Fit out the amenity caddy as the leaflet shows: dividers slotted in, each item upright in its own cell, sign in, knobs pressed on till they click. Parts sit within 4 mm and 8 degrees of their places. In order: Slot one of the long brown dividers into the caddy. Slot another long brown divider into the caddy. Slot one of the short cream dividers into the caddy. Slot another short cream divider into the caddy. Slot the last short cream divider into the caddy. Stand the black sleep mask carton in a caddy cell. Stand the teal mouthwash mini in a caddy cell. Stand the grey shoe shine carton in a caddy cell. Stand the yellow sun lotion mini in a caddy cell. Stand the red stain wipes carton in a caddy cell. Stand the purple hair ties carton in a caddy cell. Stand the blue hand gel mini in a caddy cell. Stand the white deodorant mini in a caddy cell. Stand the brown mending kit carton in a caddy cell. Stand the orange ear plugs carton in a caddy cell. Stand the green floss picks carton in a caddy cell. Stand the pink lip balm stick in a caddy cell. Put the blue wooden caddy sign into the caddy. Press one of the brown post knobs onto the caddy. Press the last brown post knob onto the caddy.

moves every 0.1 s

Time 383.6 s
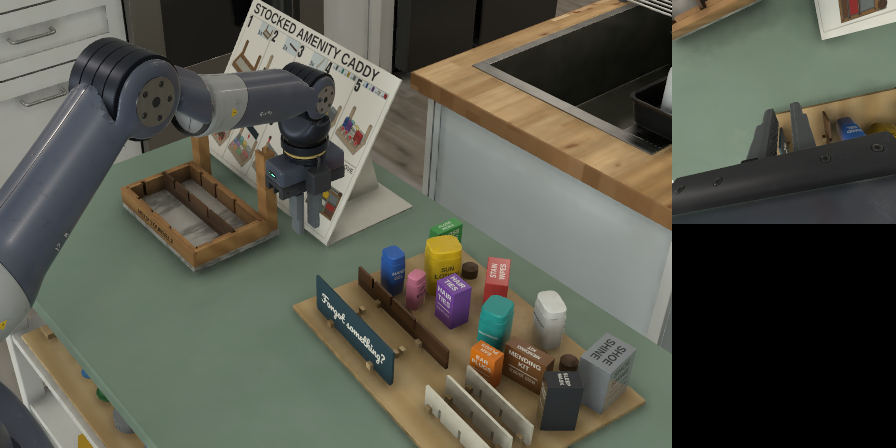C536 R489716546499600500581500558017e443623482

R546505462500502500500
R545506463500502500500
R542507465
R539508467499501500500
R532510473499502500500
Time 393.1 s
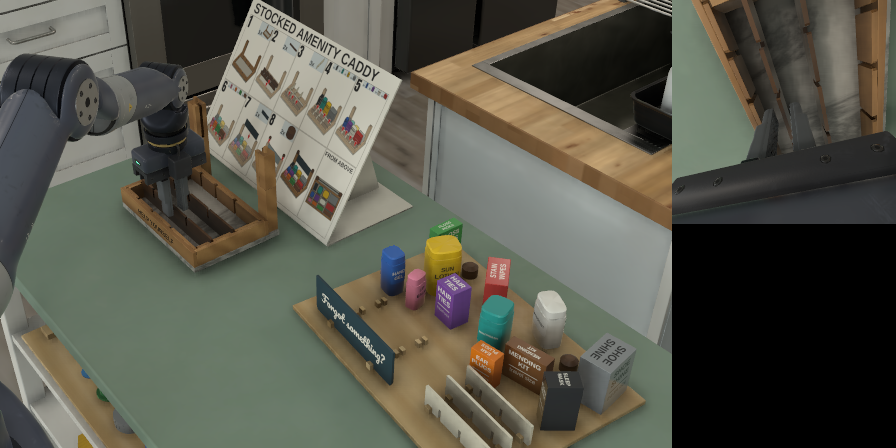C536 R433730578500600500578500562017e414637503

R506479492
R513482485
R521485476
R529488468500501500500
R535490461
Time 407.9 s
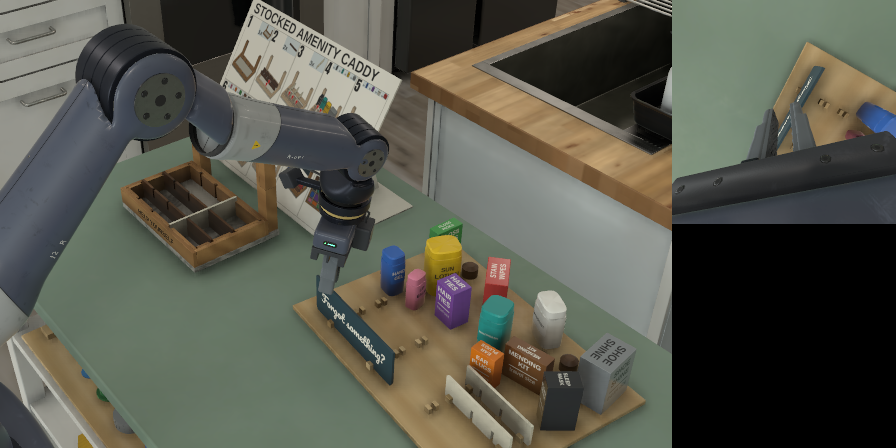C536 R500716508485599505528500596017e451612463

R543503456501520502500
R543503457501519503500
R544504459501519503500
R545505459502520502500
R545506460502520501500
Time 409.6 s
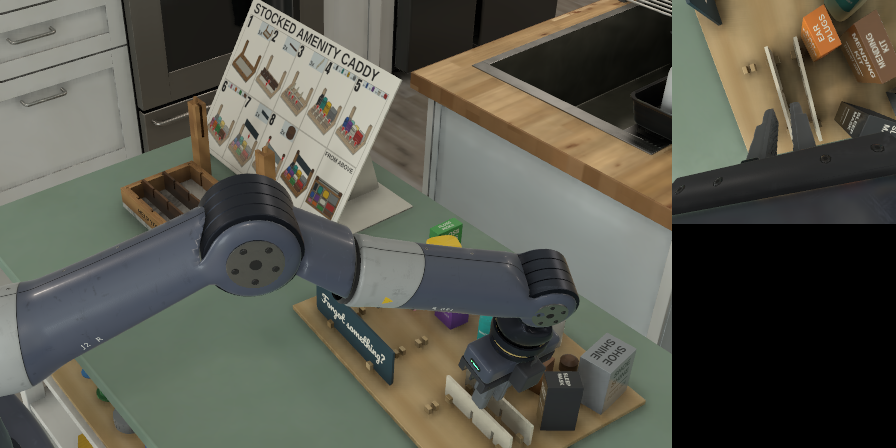C536 R549725465487597522584499554017e479638437

R498499501
hold
R499499501
hold
hold
R498507499
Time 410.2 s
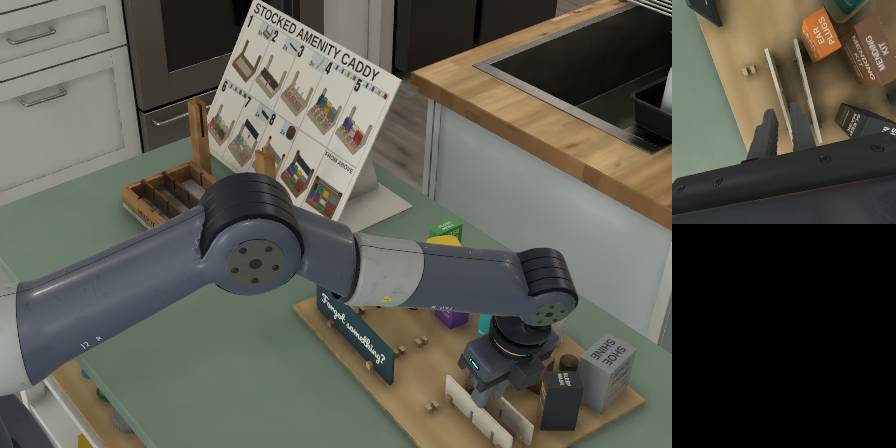C536 R548725466487597522584499554017e478638437

R498514499
R498518499
R499517500
R499515500
R499510500500500500500
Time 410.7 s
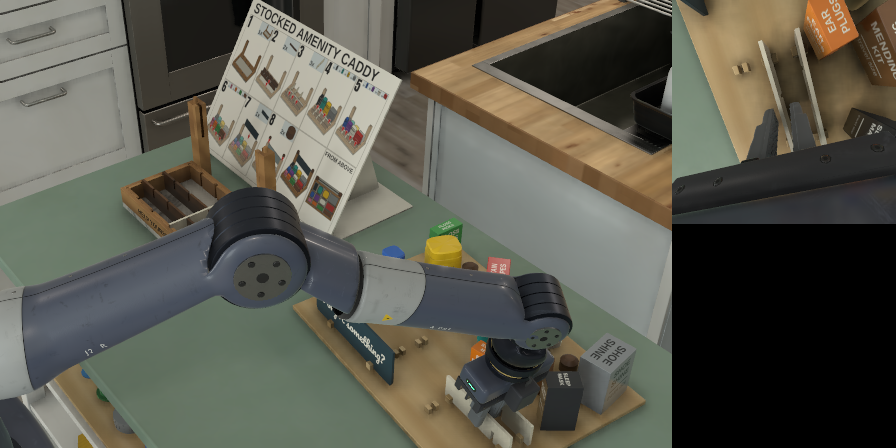C536 R548734466486597522584499554017e480643437

R499505499
hold
hold
R499499500
R499499500500500500483
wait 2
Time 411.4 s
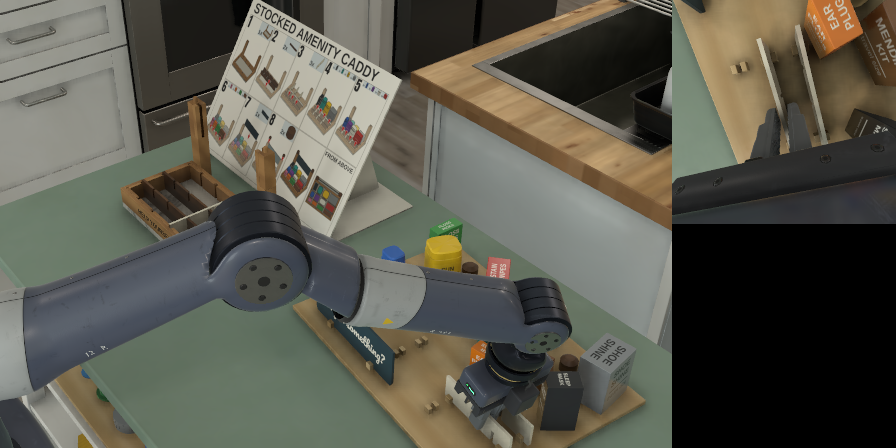C536 R548735466486597522584500554012e480644437

hold
R499497500
R498489500
R496479501500498500500
R489476504500492500500
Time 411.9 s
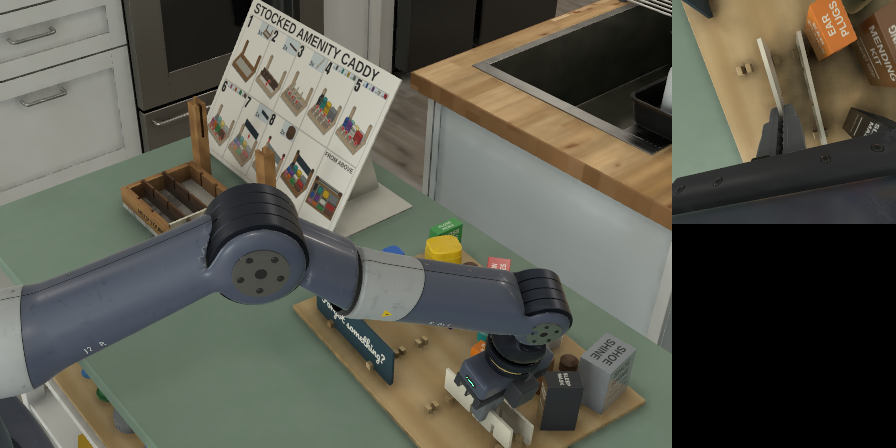C536 R547731466486597522584500555003e479641437

R479478508500486500500
R466479512500477500500
R456480515500469501500
R450483517500463501500
R447486517500458501500
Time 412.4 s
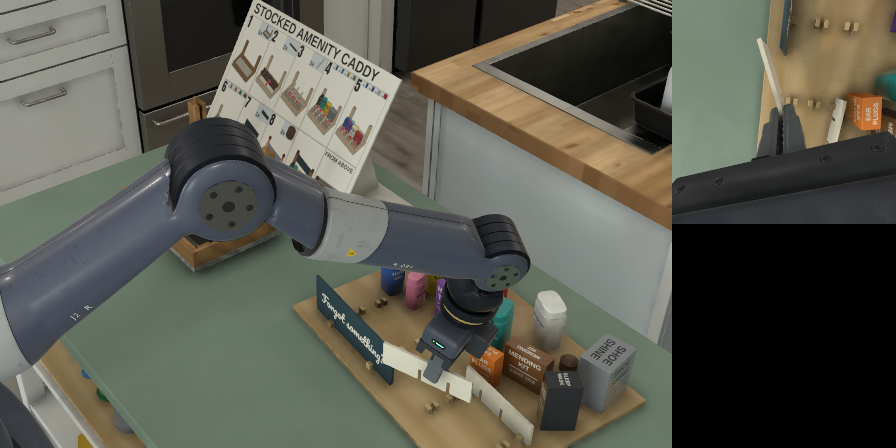C536 R529720473477596513549499587003e470624443

R448489516500457501500
R453491514500459501500
R457493513500458501500
R461495513500459501500
R464497514499459501500
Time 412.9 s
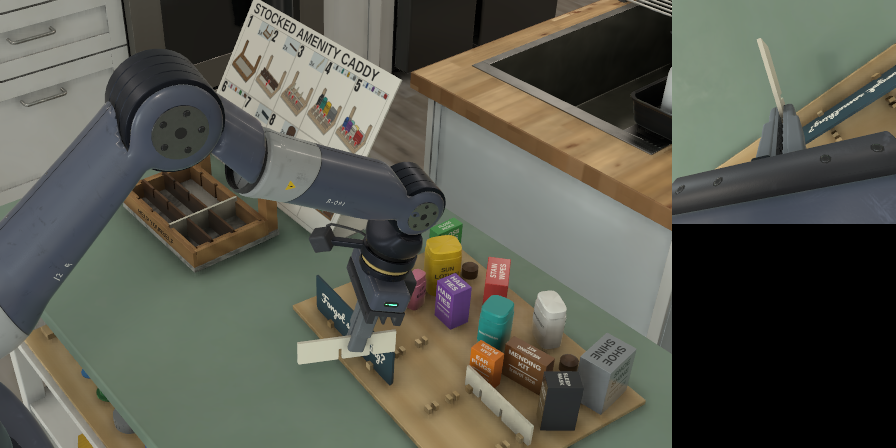C536 R506716480473596495479500598003e457612453

R467498515499458501500
R472498517500459501500
R474498518500459501500
R477499521500458500500
R479500524500458500500
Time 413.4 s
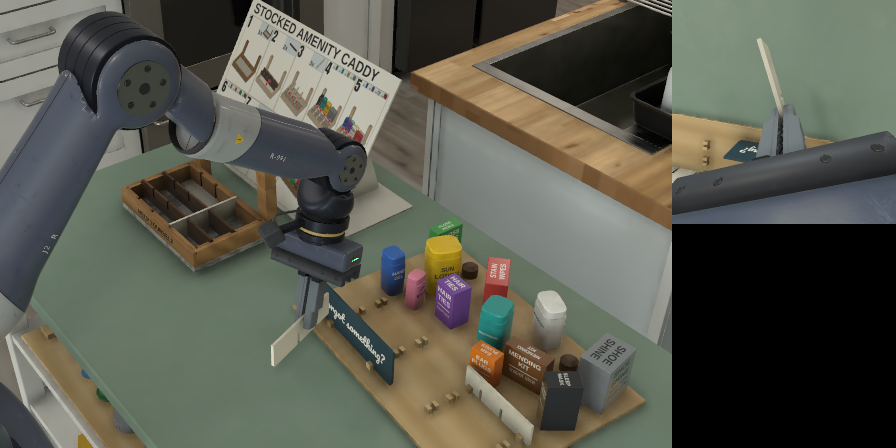C536 R489716491486596475412500547003e445607463

R481499528499459500500
R482499532499458500500
R483499535500459500500
R483500538500459500500
R483499543500459500500
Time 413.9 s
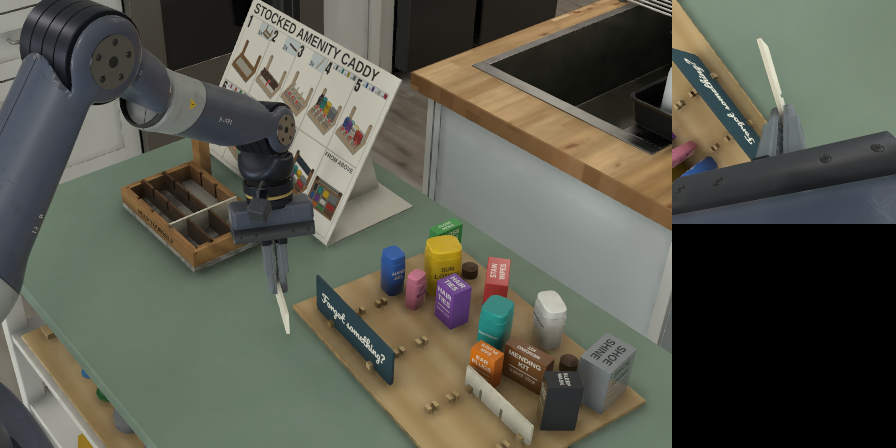C536 R479716510509595472405500470003e434606473

R482499546500459500500
R479499550500458500500
R477499554500458500500
R475499555500459499500
R472500555501460499500
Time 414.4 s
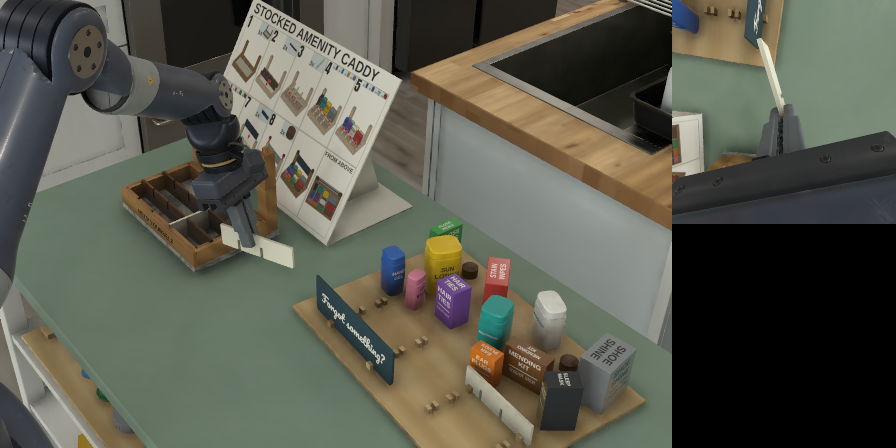C536 R467716538527595485454499411003e423610484

R468499557501460500500
R467500556500462500500
R466501554501464500500
R464503553501464500500
R465505547501468500500
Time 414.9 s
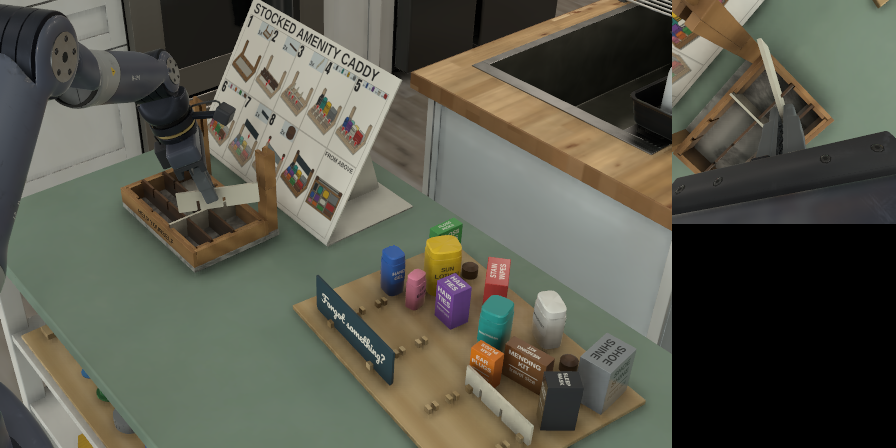C536 R448717569530595507524499403003e413618494

R467507541501472500500
R471508534501476500500
R476509526501481500500
R484512516501488500500
R491513508500493500500
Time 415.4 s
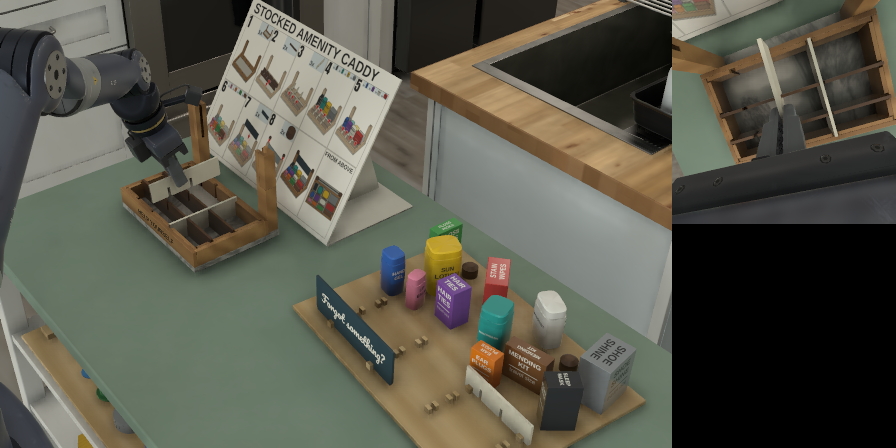C536 R434722586526595519560500420003e407627500

R497508502
hold
R500499498
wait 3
R501499498
hold
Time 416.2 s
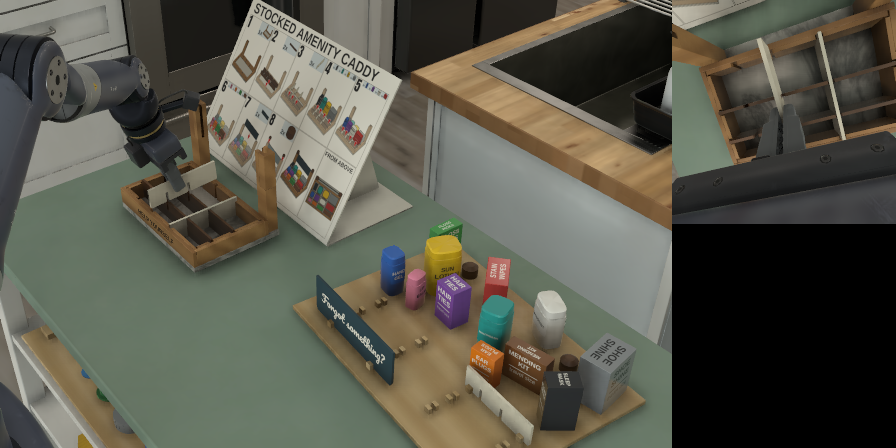C536 R433725587525595520562500422003e407629501

hold
R500498498
hold
hold
R500500499
R500502499
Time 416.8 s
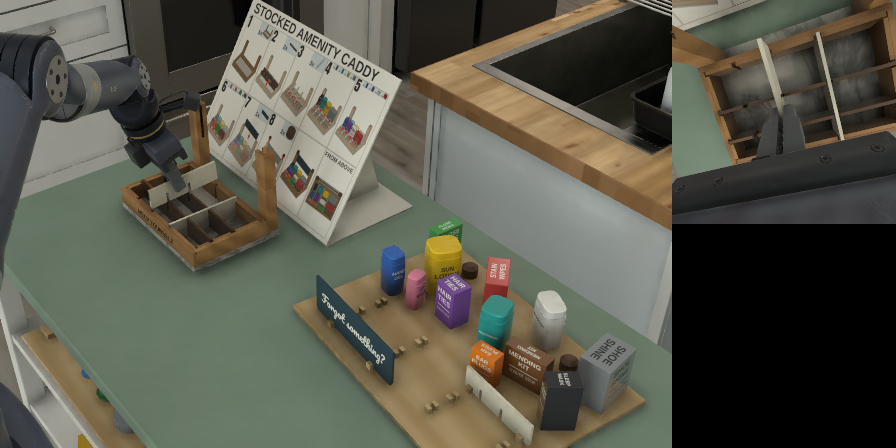C536 R433725587525595520562500422003e407629501

R500503499
R500503499
R500503499
R499503498
R498502497
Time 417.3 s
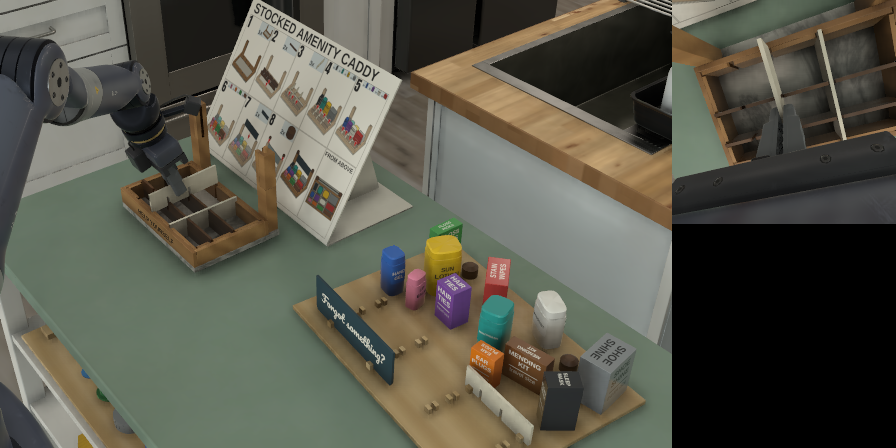C536 R433727587525595520562500422003e407630502

R499501498499500501500
R499501498
R499501498499500502500
R500502498499500502500
R500503499498500503500
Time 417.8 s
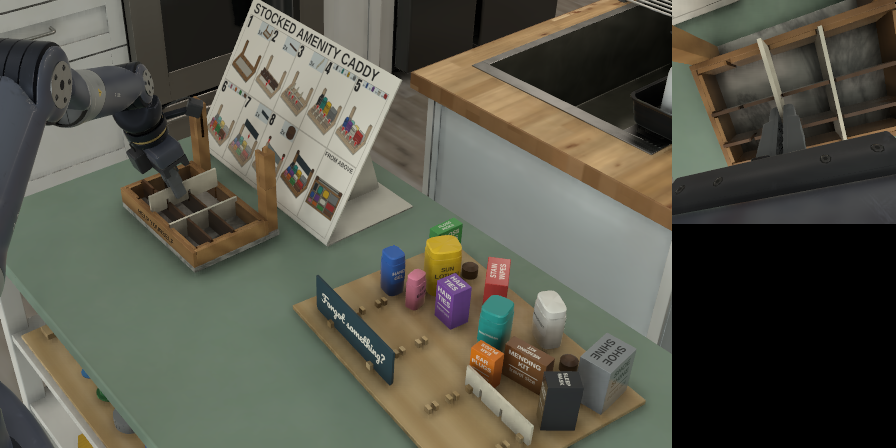C536 R433728587523596518562500422003e408631502

R500503499
R500503499499500501500
R500503499499500501500
R500504499
R500504499
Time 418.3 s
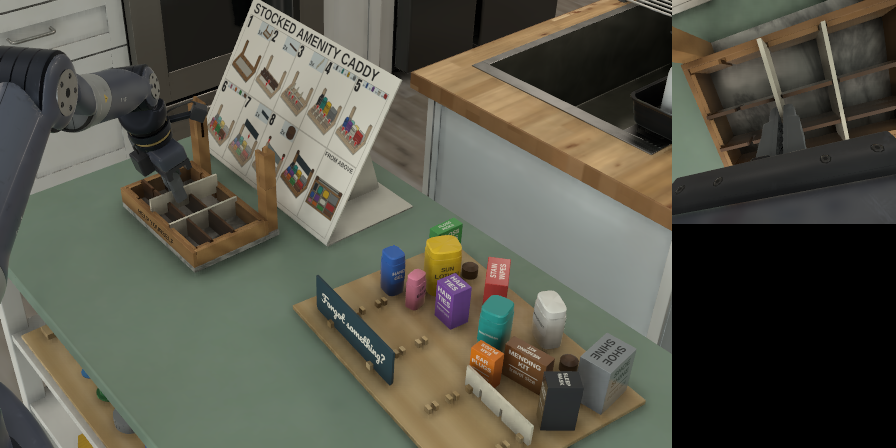C536 R433730587520597516562500422003e409634503

R500504498
R500504498
R500504499
R500504499
R500503499
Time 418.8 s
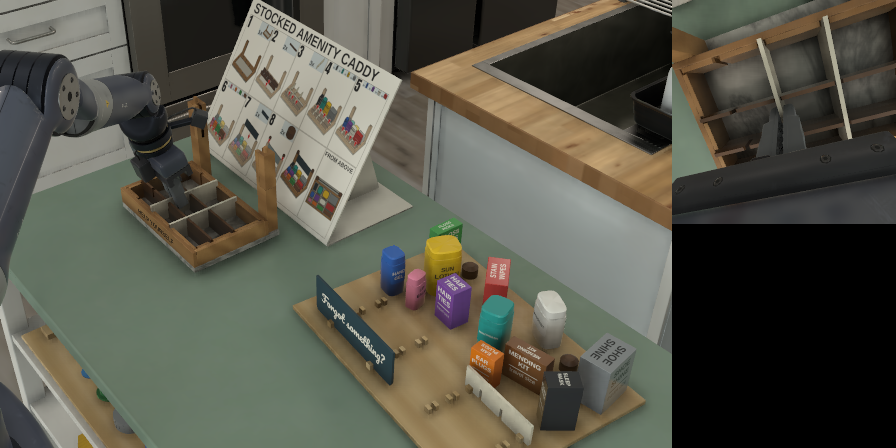C536 R433734587520597515562500422003e409636504

R500502499
hold
hold
R499499498500500500514
hold
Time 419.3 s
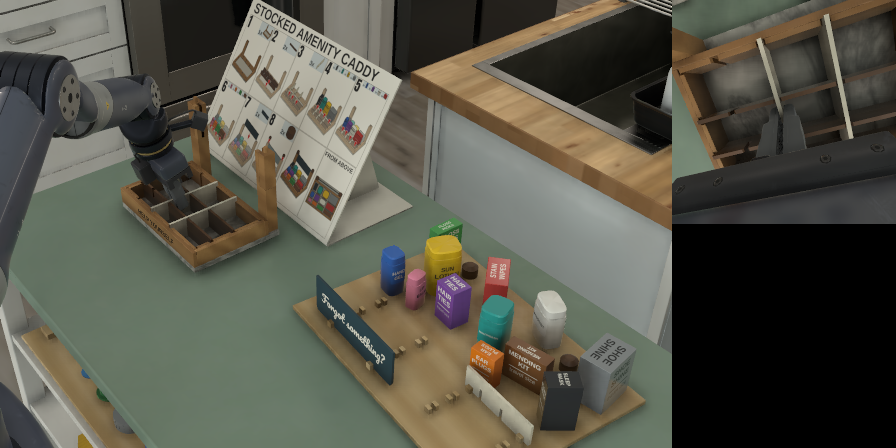C536 R433734587520597516562500422003e409636504

R500499499
hold
hold
hold
R500497499
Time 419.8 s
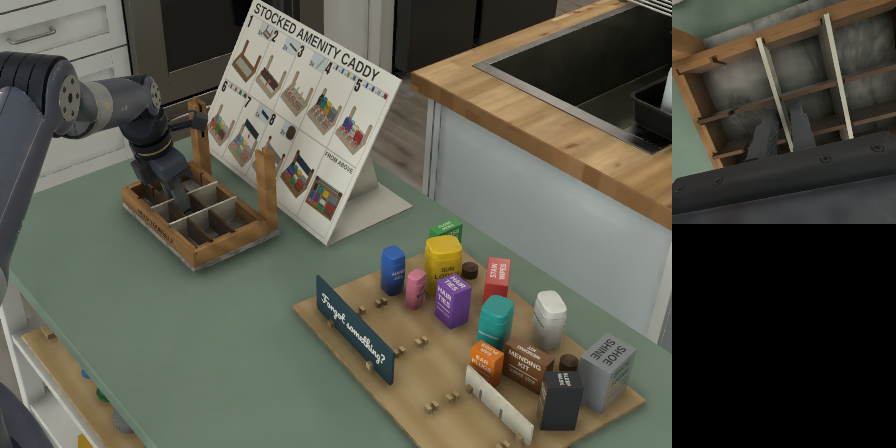C536 R433734587520597516562499422017e409636504

R500487499
R501477498
R505475494500502500500
R511477489500504500500
R521481482500507500500
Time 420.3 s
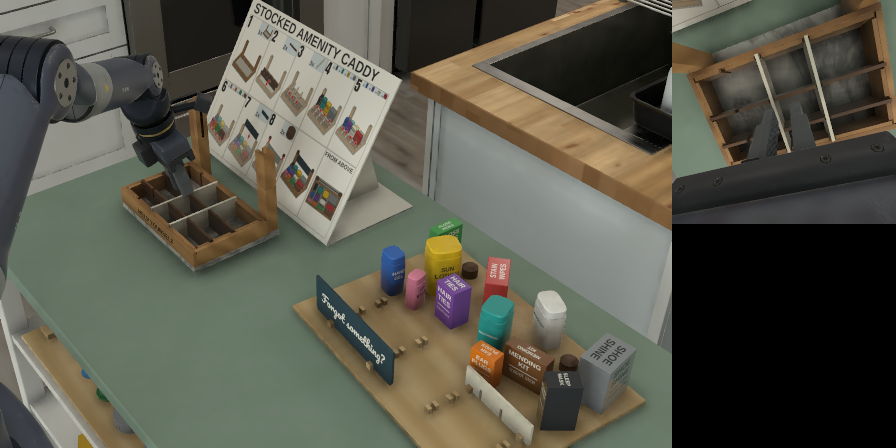C536 R437724584521597515559500419017e410630501

R532483474500511500500
R541487465500514500500
R546489460500516500500
R548492457500518500500
R549494456500518500500
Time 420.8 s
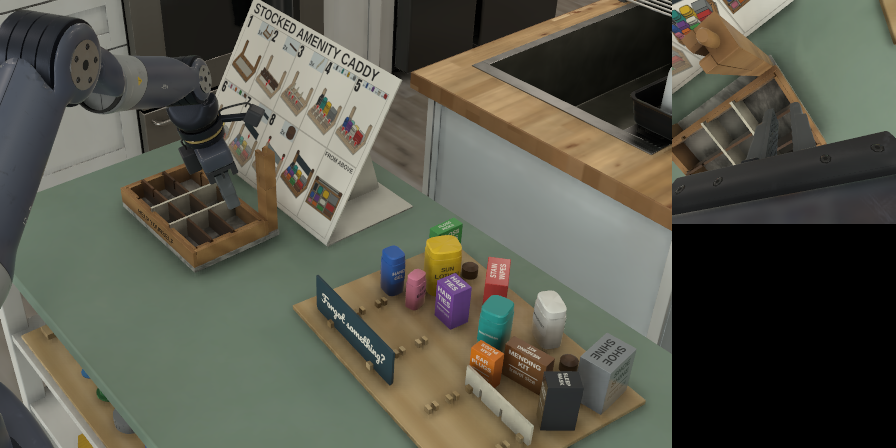C536 R461718564524597508533500406017e420618492

R548496456500518500500
R548498455500518500500
R548499455500518500500
R546499456499518500500
R547499455499519499500
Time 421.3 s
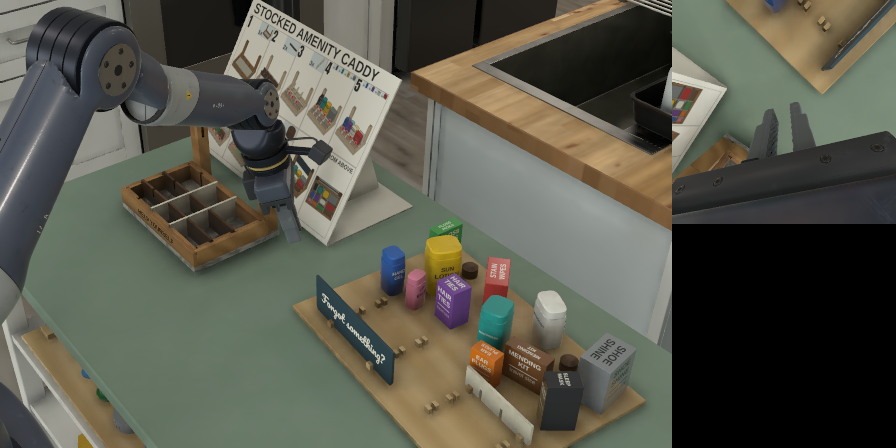C536 R487718541525597499499500400017e433614482

R546499455500519499500
R546499453500519500500
R545499454500518500500
R545499454500518500500
R545499454499519499500
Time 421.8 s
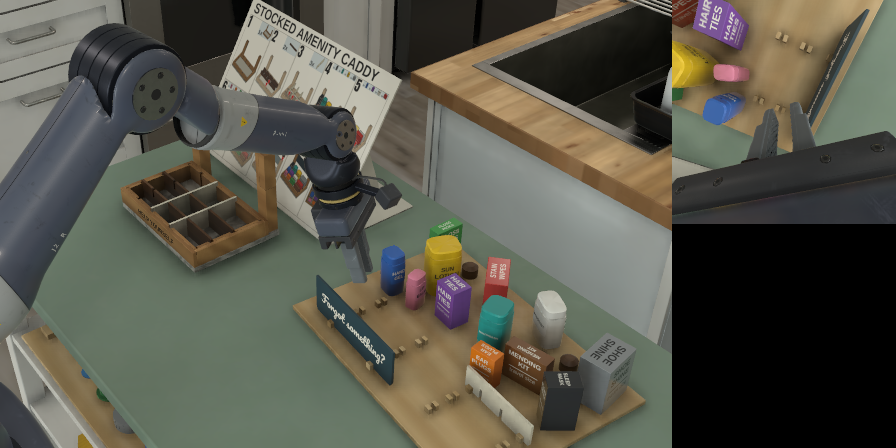C536 R513718516523597491464500407017e446615472

R545499453499520499500
R545500454500520500500
R544500454500519500500
R544501453500519500500
R542502455500519499500
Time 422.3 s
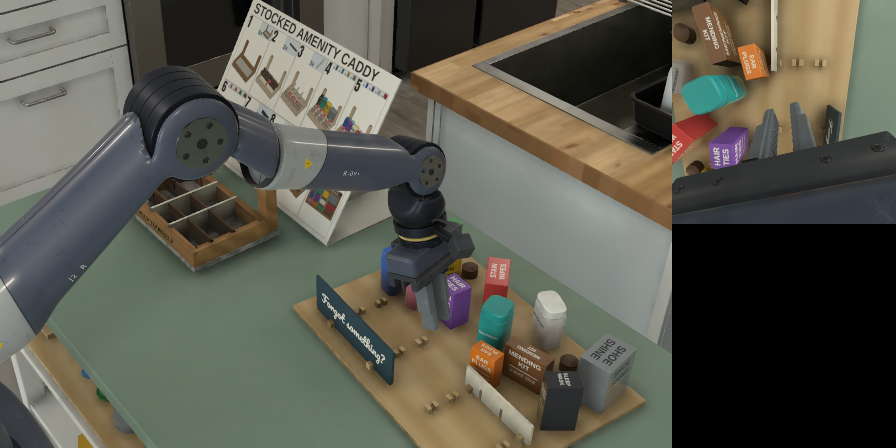C536 R537718491518597483433499426017e460622462

R540505457500519499500
R533508464499516500500
R526510471499513500500
R520512479500509499500
R513513486500506499500
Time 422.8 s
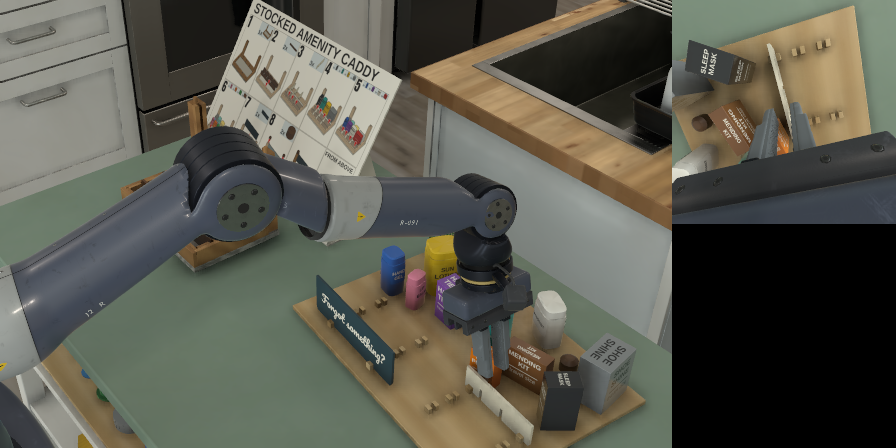C536 R553724475513597478417499445017e472636455

R505508493
hold
hold
hold
hold
R499499501
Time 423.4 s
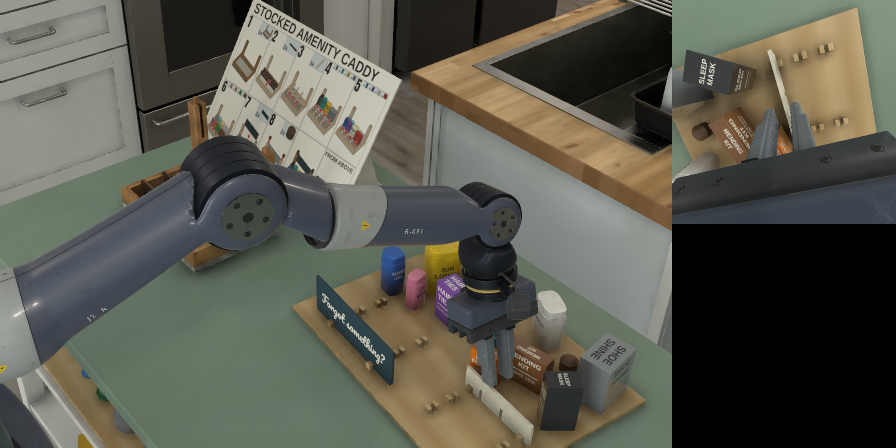C536 R553725474513597478416499446017e473638455

hold
hold
R499500500
hold
hold
R498506500
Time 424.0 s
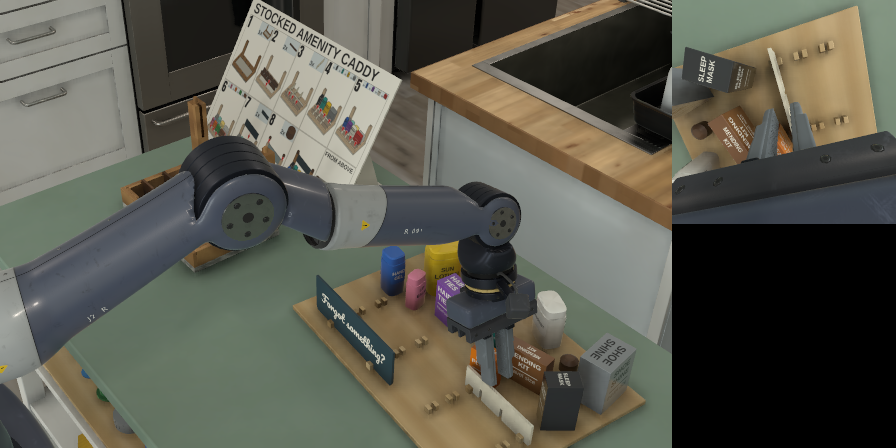C536 R553725474513597478416499446017e473639455

R498513500501501500500
R498517500
R499517499
R499515499
R500511499
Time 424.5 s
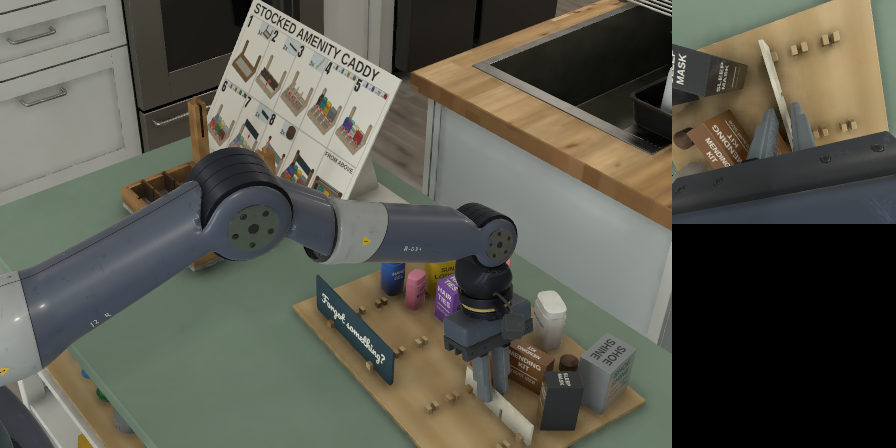C536 R553733475513597478415499447017e474643456

R499505499
hold
R499499500
hold
R499499500500499500483
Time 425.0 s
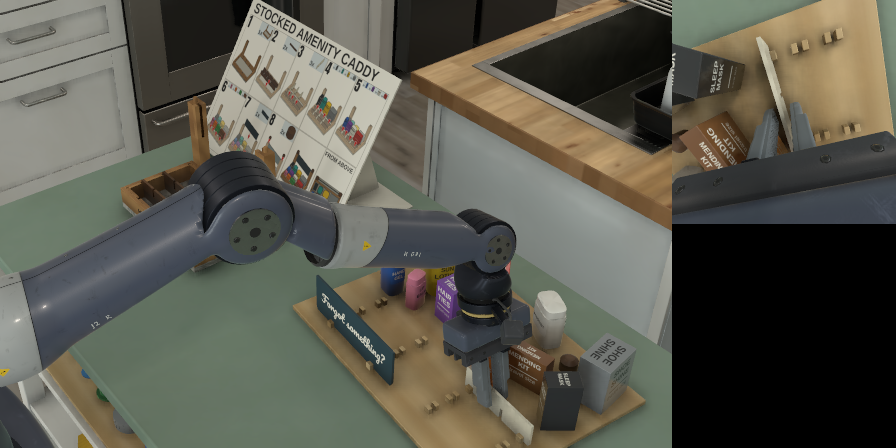C536 R553736475513597478415500447017e474644456

hold
hold
hold
R500498499
R499488499
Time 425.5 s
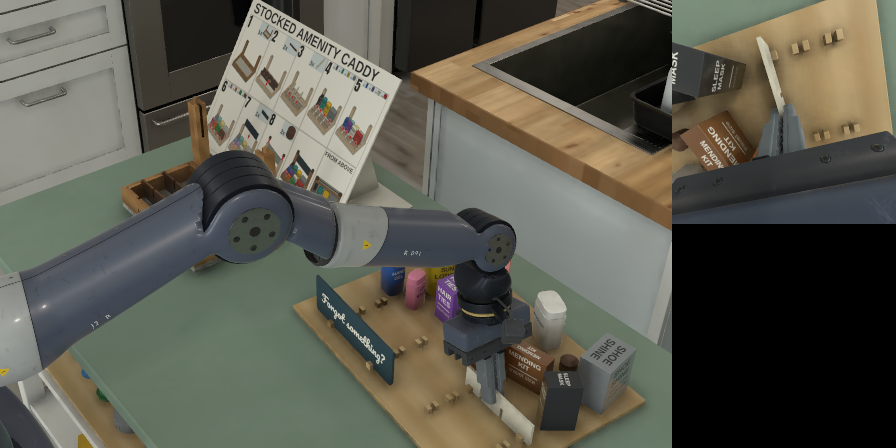C536 R553735475513597478416499446003e474643456

R498476500
R496463502
R494454504500498500500
R490449509500496500500
R484447514500494500500
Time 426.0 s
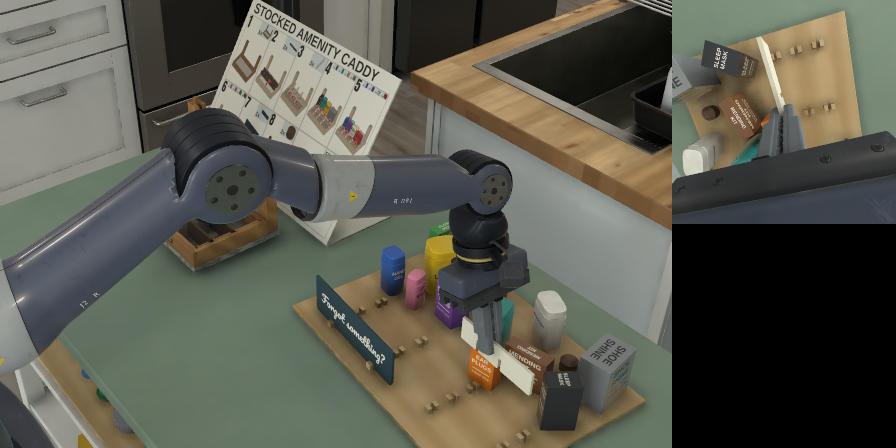C536 R550712478515597479418500442003e469630455

R479450519500491500500
R474454524500489500500
R470462529499488500500
R466467533499486500500
R462474537500484500500
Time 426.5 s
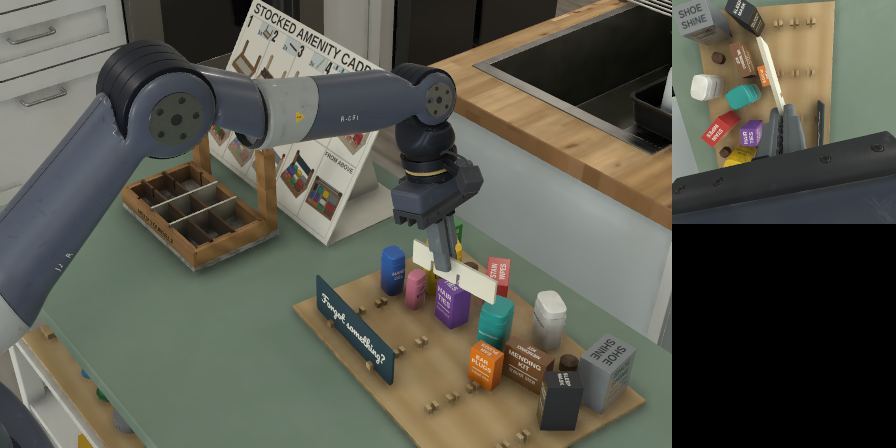C536 R534691493520596482434500425003e455613458

R460481539500483499500
R459489541500483499500
R457495543500483500500
R456498543500482500500
R457498542500482500500
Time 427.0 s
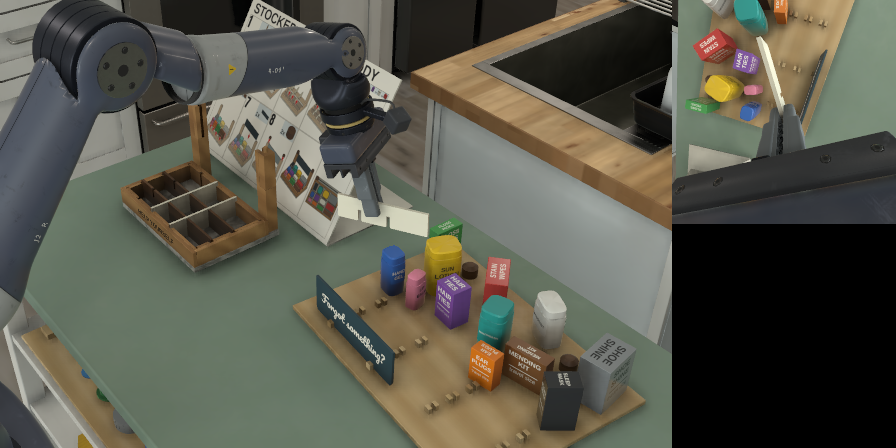C536 R513687514525596488459500409003e440604465

R456499543500483500500
R457499542500484499500
R456499543501483499500
R456498542501483500500
R456499542500483500500
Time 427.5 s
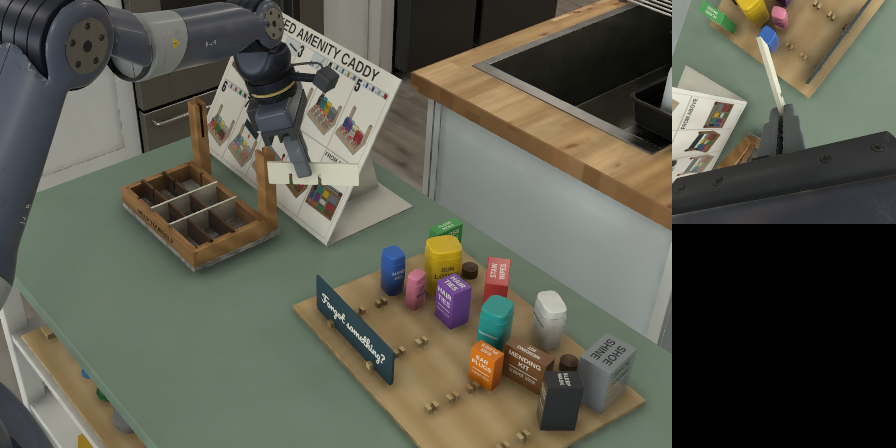C536 R489686538529596497490500400003e428602473

R457499541500484500500
R455499542501484499500
R455499541501484499500
R455499542501483500500
R456499541501484500500
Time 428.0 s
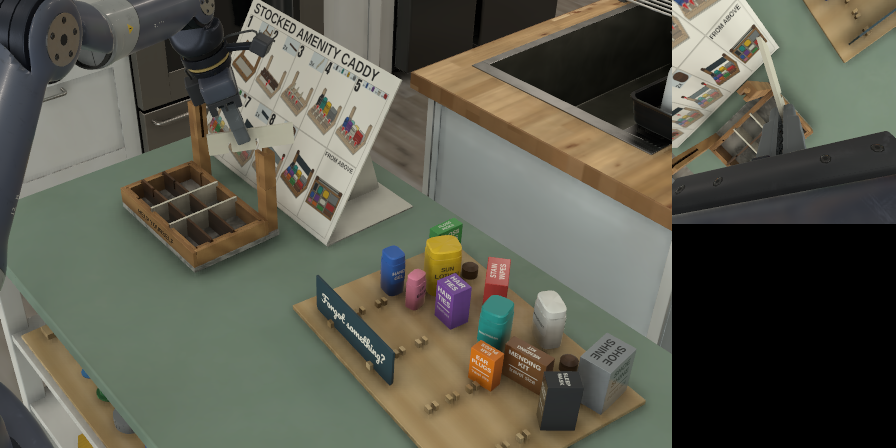C536 R465686562529595506521500402003e418606482

R454502541501484500500
R454506540500484499500
R457513538500485499500
R458521536501486500500
R461529532501487500500
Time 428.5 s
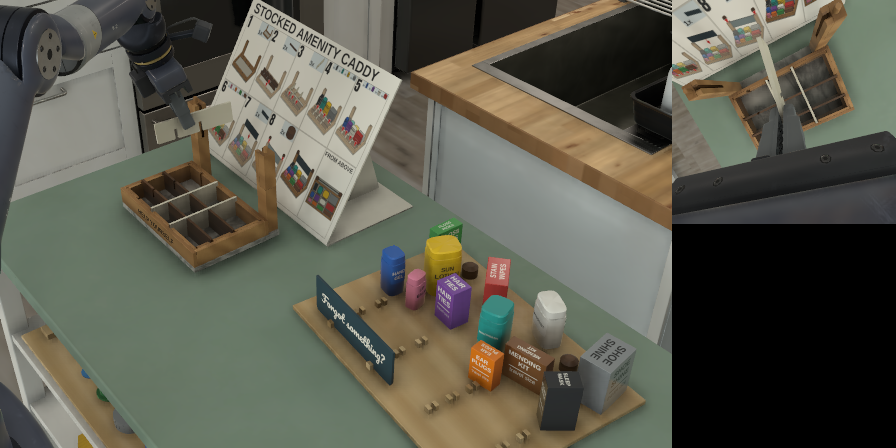C536 R441693584527595515548500412003e409617494

R466534528501489500500
R472539523501491500500
R479541517501493500500
R485539511501495500500
R490536507501497500500
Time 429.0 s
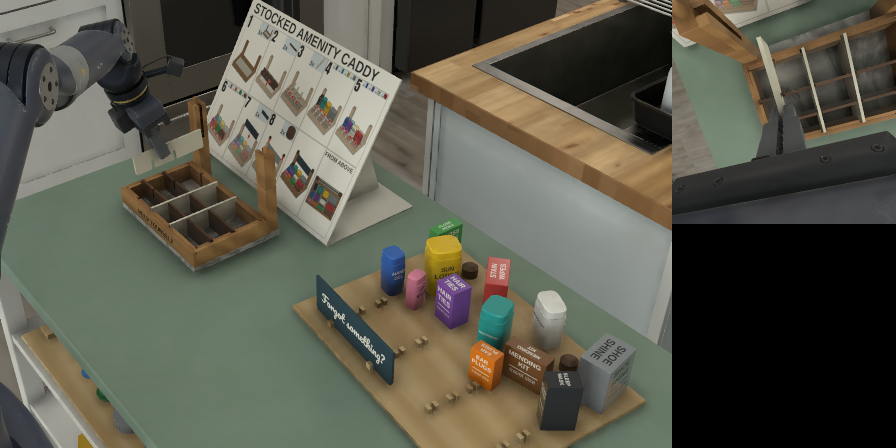C536 R426716596525595520562500421003e403633503

R496528503
R499521500500499500500
R500510499
hold
hold
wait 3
